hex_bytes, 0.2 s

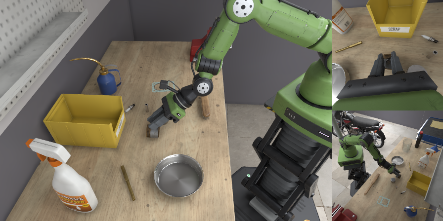R -77 619 613, -77 62 -14, -18 0 98, 23. Camera 687, -3 68 74, 100 5 0

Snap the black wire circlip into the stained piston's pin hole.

83B8097BB800800800A36
